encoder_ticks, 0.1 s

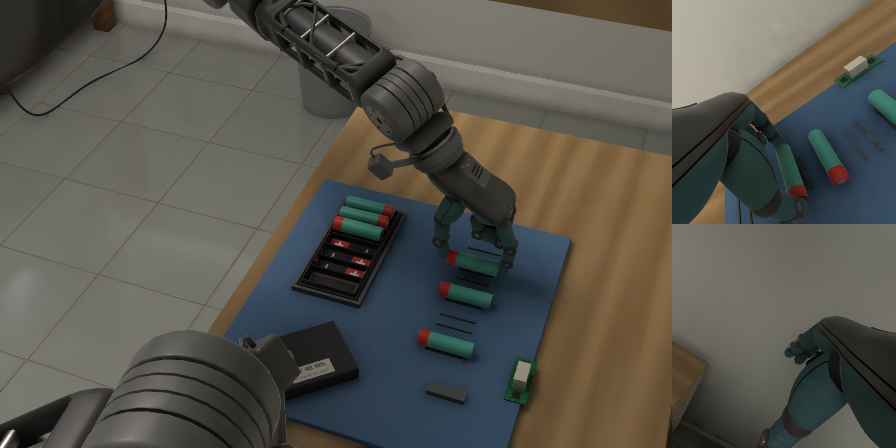R joints 15 38 4 114 36 -89 11, 535 -382 309, 0 0 -100, 100 0 0, 96, tips 15 -12 123, 21 106 124, 4 106 125, -13 107 122. L joints -12 36 -21 113 6 -55 37, 428 250 43, 1 0 -100, -100 1 -1, 40, tips 14 -9 125, 15 -83 126, 6 -43 68, -10 -40 61. Torso joints 504. Camera 578 -591 830, -28 70 -66, 93 36 -1
2217,2475,2095,3343,2459,1031,2176,96,15,-12,123,21,106,124,4,106,125,-13,107,122,1913,2452,1806,3329,2115,1426,2466,40,14,-9,125,15,-83,126,6,-43,68,-10,-40,61,504

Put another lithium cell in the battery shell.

2216,2475,2095,3343,2459,1031,2176,96,15,-12,123,21,106,124,4,106,125,-13,107,122,1841,2479,1833,3419,2100,1401,2489,25,15,-26,124,16,-67,124,6,-43,66,-10,-41,58,504
